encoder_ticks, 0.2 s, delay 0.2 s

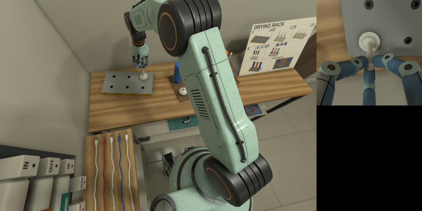R joints -14 42 72 -2 58 -28, 579 152 935, -1 1 -100, 73 68 0, 7, tips 0 -10 146, 11 7 146, -9 6 146. Torso joints 278. Base. Head -14 64. Camera 33 195 1507, 42 -11 -90, -25 -97 0
1886,2529,2869,2029,2712,1729,7,0,-10,146,11,7,146,-9,6,146,278,0,0,2048,1884,2777

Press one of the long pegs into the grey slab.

1887,2516,2866,2029,2729,1728,22,0,-20,146,18,11,146,-17,10,146,278,0,0,2048,1884,2777
